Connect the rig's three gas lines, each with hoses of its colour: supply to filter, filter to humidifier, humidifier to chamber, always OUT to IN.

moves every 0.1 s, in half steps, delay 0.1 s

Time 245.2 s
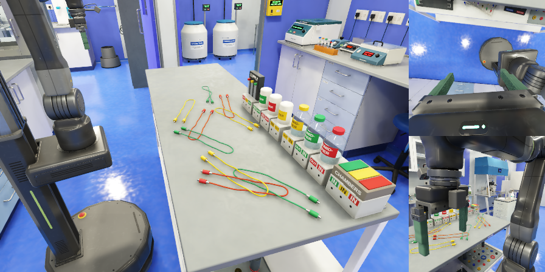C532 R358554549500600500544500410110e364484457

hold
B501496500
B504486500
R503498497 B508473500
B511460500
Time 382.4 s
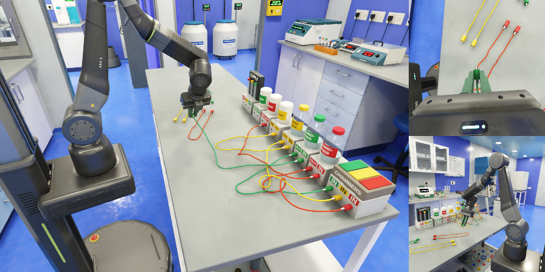C532 R488611479485588544595500531012e434491442

R596500537501576498500
R594500535501576498500
R595498533501576498500
R593498532501576498500
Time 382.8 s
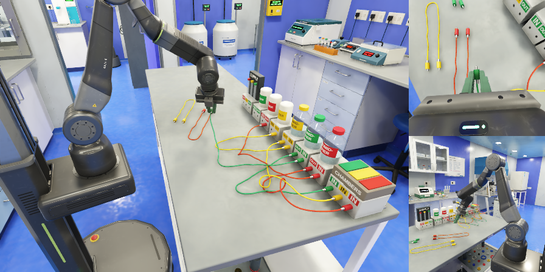C532 R510611487511588545597501475012e438493446

R593498530501574498500
R589498529499572498500
R586500528499570498500
R584512528501566498500
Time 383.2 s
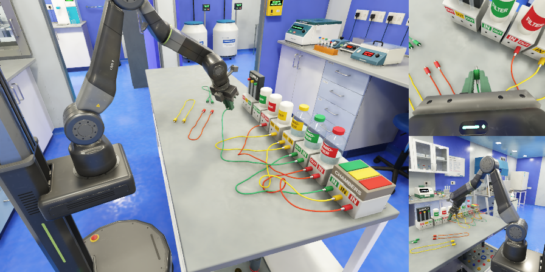C532 R530611494534589532569500427012e443498454

R582528525501562498500
R565542518499546498500
R540548511499524498500
R519540505501510498500
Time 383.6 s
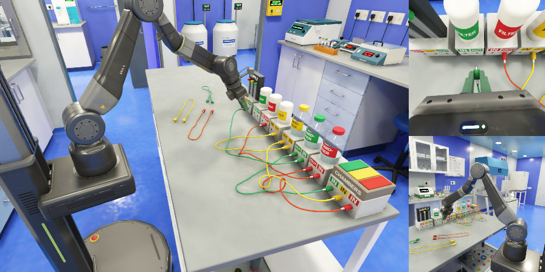C532 R547616499544589514531500405012e453507465

R510526503
R504514501
R501506498
hold
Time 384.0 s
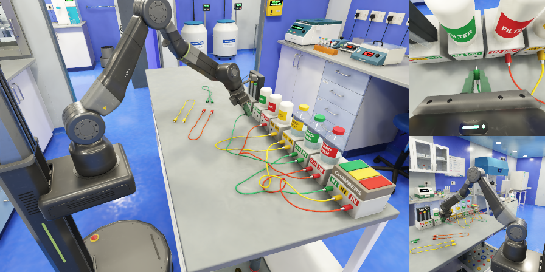C532 R550623500546588513527500404012e457512468

hold
hold
R508502502
R517506505
R519510505
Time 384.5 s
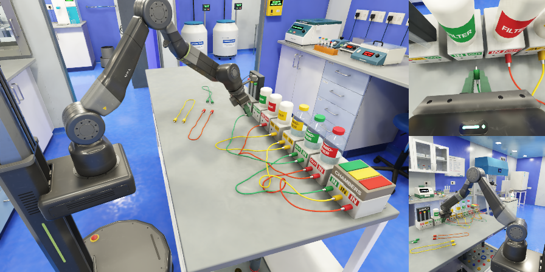C532 R551623500546588513527500404012e458512468

R517510505
R512510501
R508510500
R506506502
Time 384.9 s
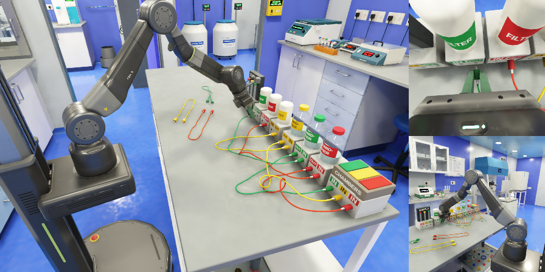C532 R555626501545588512527500404012e461516469

R506504502
R508500502
R510498501
R510496501501500498500
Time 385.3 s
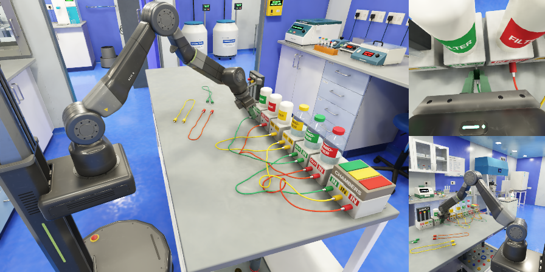C532 R557627502545588512527500404012e463517470

R512496501501500496500
R517496505
R521496506502500494500
R525498507502500492500
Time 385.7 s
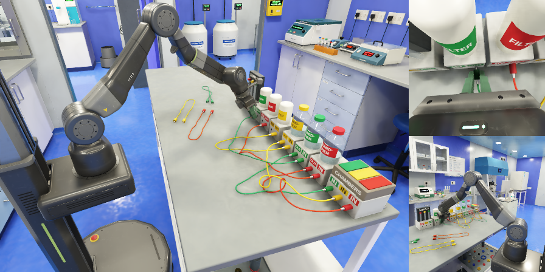C532 R557627502545589512527500404012e464518470

R526498505
R529498506504500493500
R533498507
R531498507503500490500
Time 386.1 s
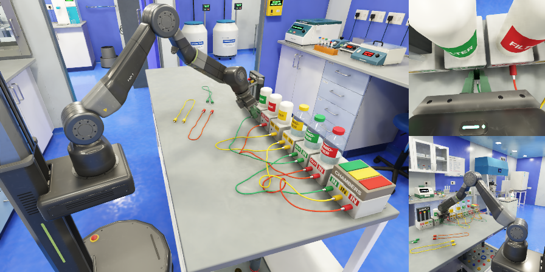C532 R558627502545588512527500404012e464519470

hold
hold
R510500501501500496500
R497500497500500500500
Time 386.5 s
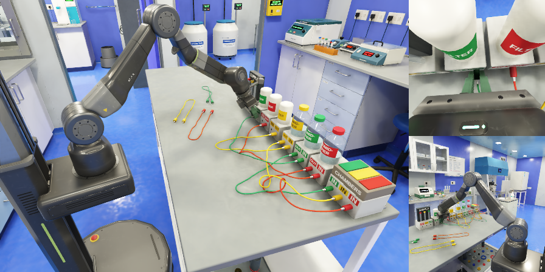C532 R559627503546588512527500404012e464519470

R495500496499500502500
hold
hold
R497502497500500500514
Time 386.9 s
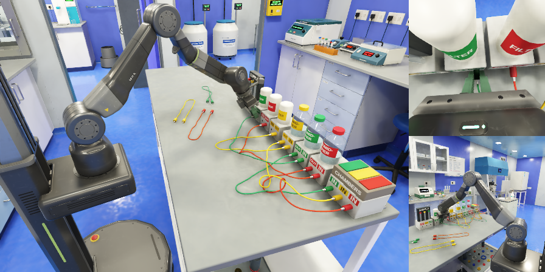C532 R559627503545588512527500404012e464518470

hold
hold
hold
hold
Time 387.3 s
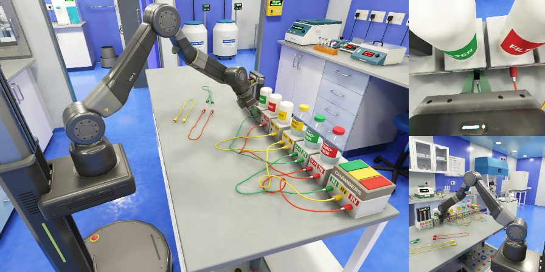C532 R559627503546588513527500404012e464518470

hold
R497494497
R491476495
R478458496500498500500
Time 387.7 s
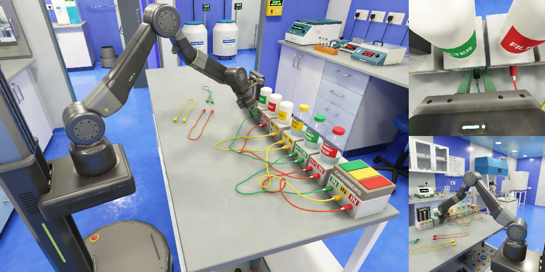C532 R559627502545588512527500404026e464518470

R454448508500486500500
R433452523500470500500
R411466542500452500500
R398484554500438500500
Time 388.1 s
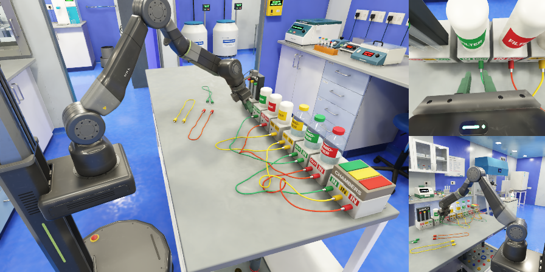C532 R550617504544588518537500407026e455510467

R392494561499432502500
R392498561499430502500
R395502558500432500500
R402506554502436501500
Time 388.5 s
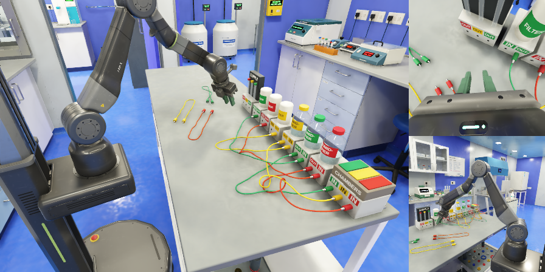C532 R527615517531588536577499436026e445503466

R422512542501450502500
R444520530499464502500
R467522516499478502500
R484518504
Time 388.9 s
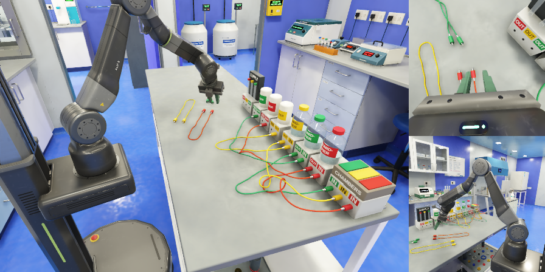C532 R510618527515588544595499469026e442502468

R494510498
R498504499
hold
hold
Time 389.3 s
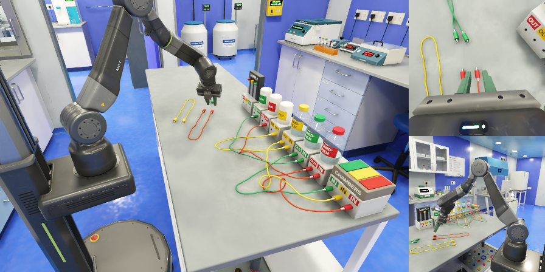C532 R508621527513588545596500473026e443503469

hold
R498512499500498500500
R498528499
R501536498
R499536498
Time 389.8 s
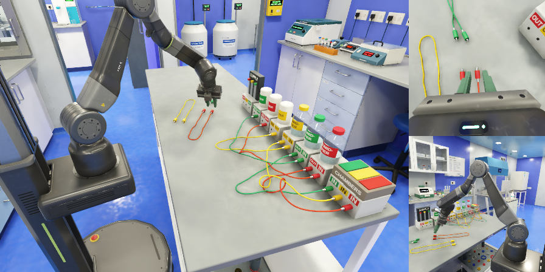C532 R508624528512588545596500473026e444504470

R498530499
R498524499
R499514498
R499506498
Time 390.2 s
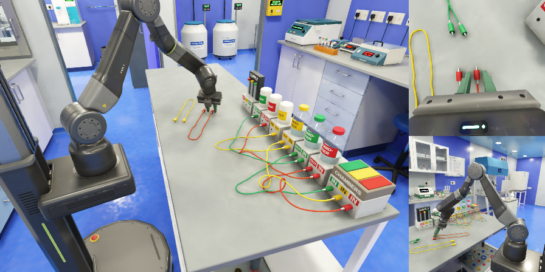C532 R508631528512588545596500473026e448508473

hold
hold
R501498498501500498473
hold
hold
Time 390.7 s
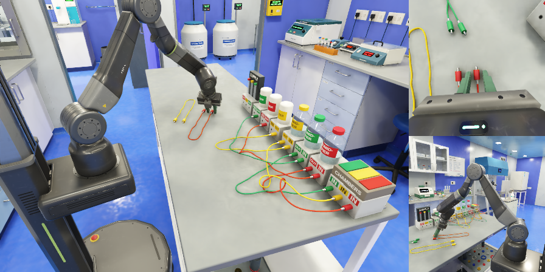C532 R508632528513588545596500473026e448508473

hold
hold
hold
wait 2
R498478499
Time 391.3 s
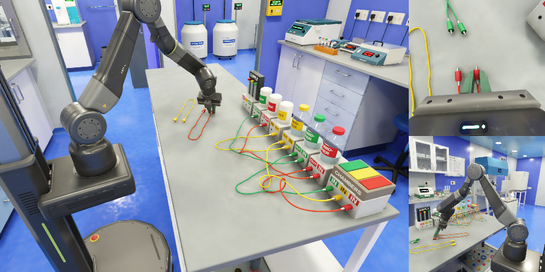C532 R508632527513588545596499473012e448508473

R499454498
R504432493500504500500
R515424483500512500500
R542434460500530500500
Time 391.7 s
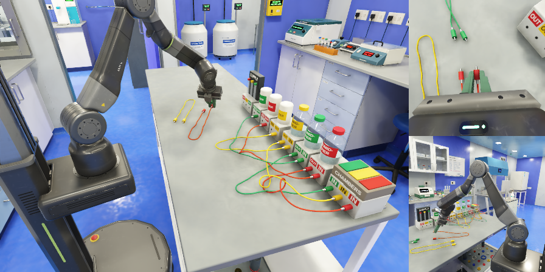C532 R509622527514588545596499471012e444504470

R567452438500548500500
R581474425500556500500
R583488419500560500500
R583496417500560500500
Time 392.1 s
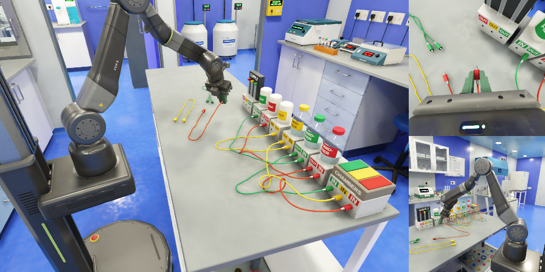C532 R524613513528589537580500440012e442500463

R583498417501560498500
R581504419499558498500
R577512426499554498500
R566524444501544498500
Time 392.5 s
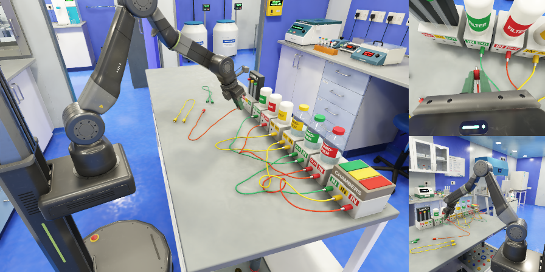C532 R542613496541588522546500411012e448502460

R553534461500532500500
R535536479500518500500
R521530491
R507520498499502498500
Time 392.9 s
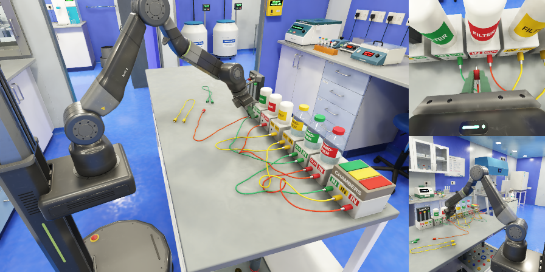C532 R553620489545588513527500404012e457509461

R502512499
R500506500500500500500
hold
hold
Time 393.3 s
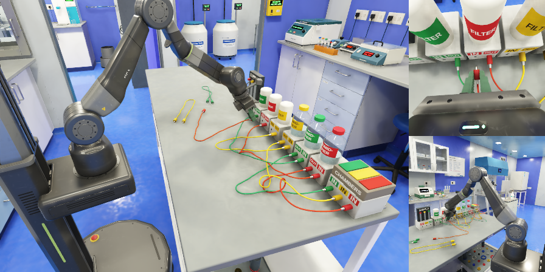C532 R554623488545588512527500404012e460511462

R498498499
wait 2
R508502502
R517504505
R521508506
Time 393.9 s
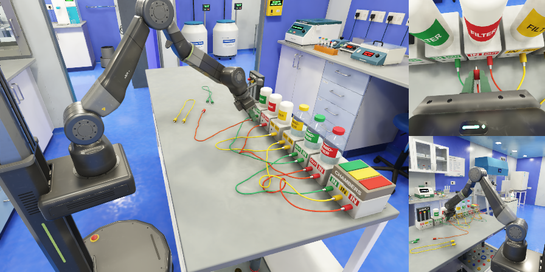C532 R555623489545588512527500404012e460511462

R517510505
R512510503
R506510502
R506508502
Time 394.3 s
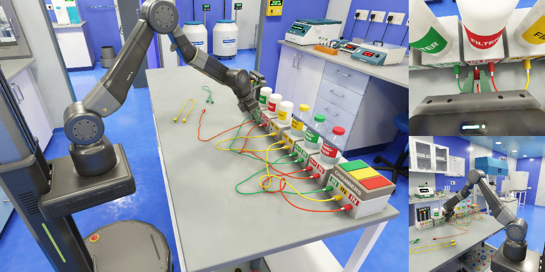C532 R559626490545588512527500404012e463515464

R506504502
R508500502
R508498502501500498500
R510498501
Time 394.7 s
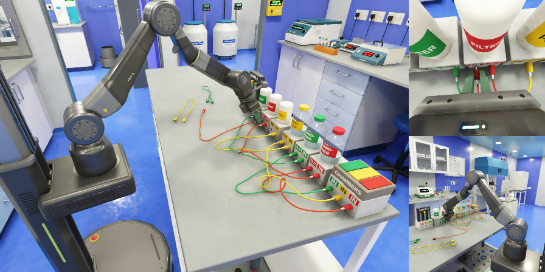C532 R560627490545588512527500404012e465516464

R512496503501500496500
R515496504
R519496505502500494500
R521496506
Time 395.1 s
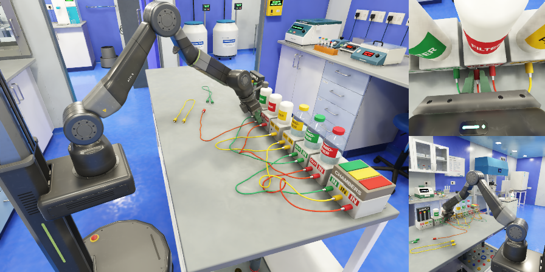C532 R561627491545588512527500404012e466517464

R526496505502500492500
R529496506
R533496507503500490500
hold
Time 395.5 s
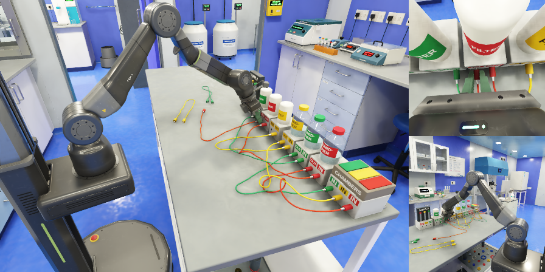C532 R561627491545588512526500404012e466518465

hold
R529496506503500490500
R531496507
R533496507
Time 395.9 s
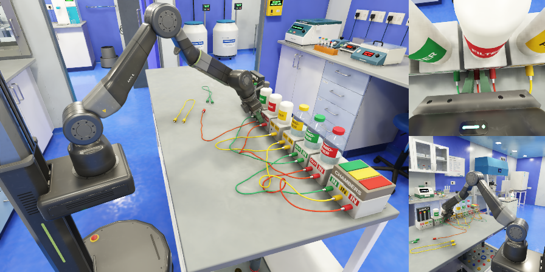C532 R563627491546588512526500404012e467518465

hold
R533496507503500488500
hold
hold
R514498502501500496500
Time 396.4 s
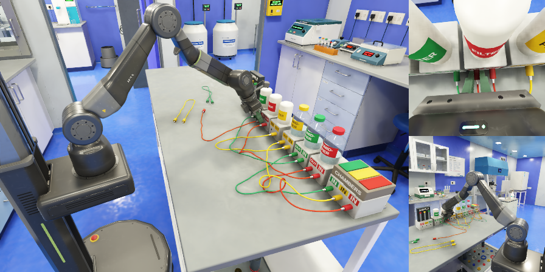C532 R563627491546588512526500404012e467518465

R499498498500500500500
R495500496500500500500
hold
hold
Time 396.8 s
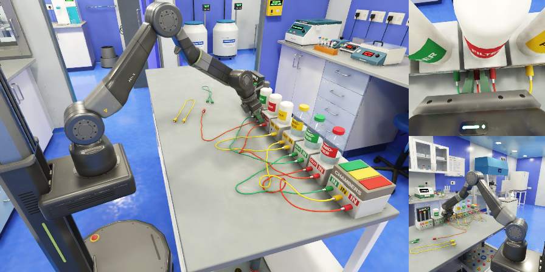C532 R563627491546588512526500404012e466517465

R497500497500500500514
hold
hold
hold
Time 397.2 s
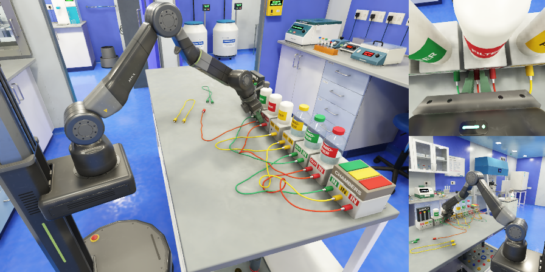C532 R562627491546588512526500404019e466517464

R496494499
R490478497
R480462497500498500500
R460452508500490500500
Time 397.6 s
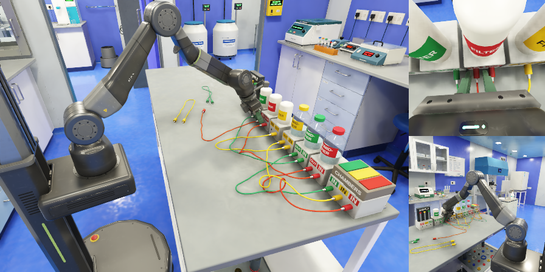C532 R561625491545588512526500404026e465516464

R442452521500480500500
R425464539500466500500
R412482554500456500500
R406494563499452502500
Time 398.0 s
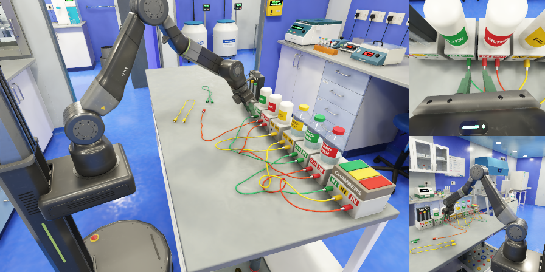C532 R550616495543588519541500409026e455507462

R405496565499450502500
R405498565500448500500
R405500565502448501500
R405498565501450502500
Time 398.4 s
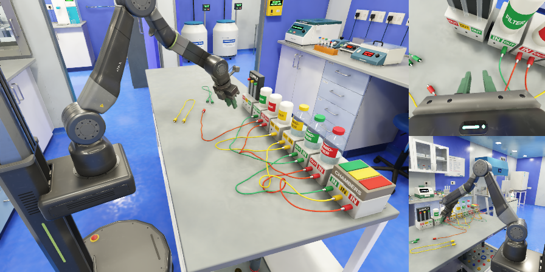C532 R529615509533588533572499430026e445502463

R404498562499450502500
R409502560500450500500
R417508553502454501500
R434514542501464502500
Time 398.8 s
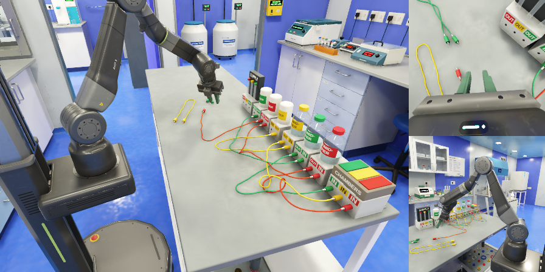C532 R509616523519588543592499462026e439499465

R451520528499476502500
R473520515500486500500
R488516505
R496508499
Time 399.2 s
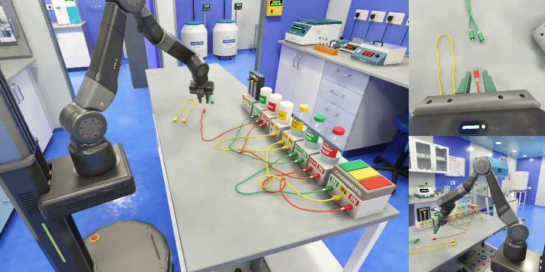C532 R498620530509588546598500481026e438500469

R499502498
hold
hold
hold
hold
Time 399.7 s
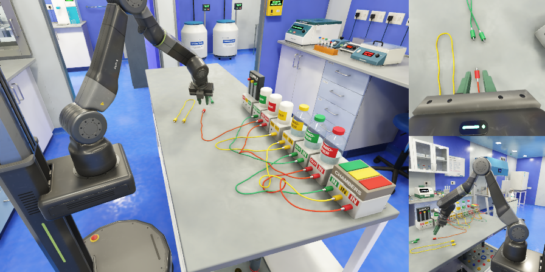C532 R498621530509588546598500481026e438501469

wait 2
R499512498
R499528498500502500500
R498538499
R498538499
R498530499
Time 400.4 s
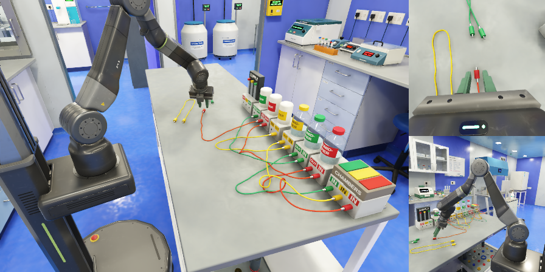C532 R498626530509588546598500480026e441503472

R499522498
R499512498
R499506498
hold
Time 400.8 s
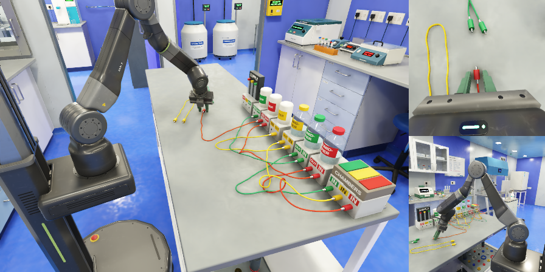C532 R498632530509588546598500480026e443506474

hold
R501500498500502500473
hold
R498498499
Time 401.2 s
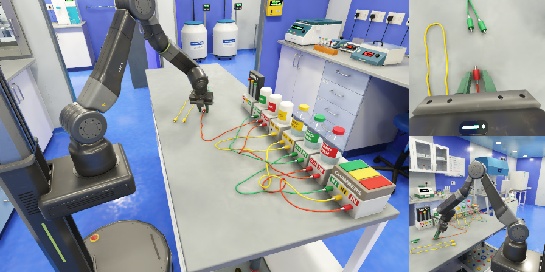C532 R498632530510588546598500479026e443506474

hold
hold
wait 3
R499478498
R501456498
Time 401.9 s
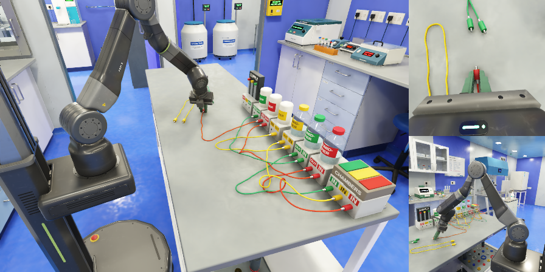C532 R498632531510588546598500479013e443506474

R506436500500506500500
R520428503500516500500
R544438512500536500500
R567460519500556500500
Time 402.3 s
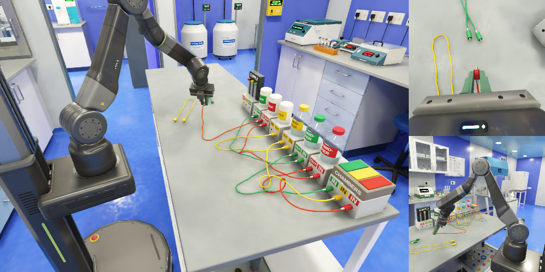C532 R500620531512588545597500474013e438501469

R579478522501566498500
R580490520501568498500
R578496518501566498500
R578500518501566498500
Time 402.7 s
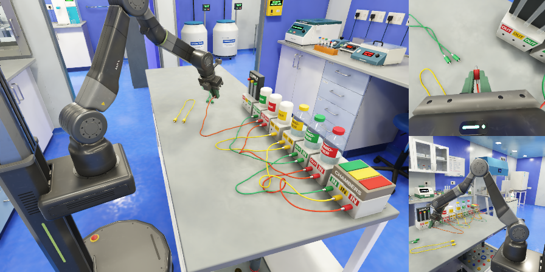C532 R516614535531589535575500434012e439504474

R578508518502564499500
R572518516501558498500
R557528510501540498500
R540532507501524498500
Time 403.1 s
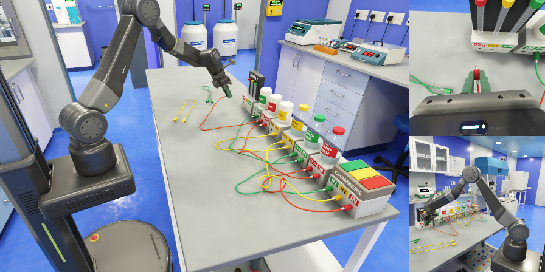C532 R533616540543589517537500407012e446513483

R522526502
R510518501
R502508499502500501500
R501504498
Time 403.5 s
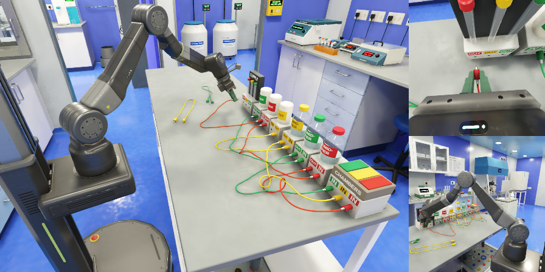C532 R539622541546588512527500404012e451520488

hold
hold
hold
R508500502
R515504504
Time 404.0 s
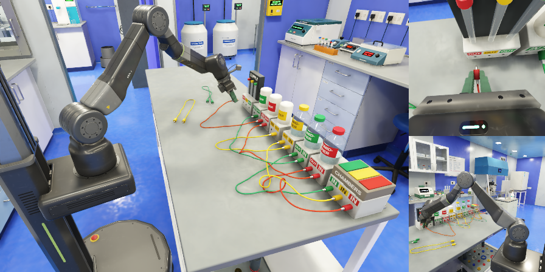C532 R539623541545588513527500404012e451520488

R519508505
R518510503
R512510501
R508510500
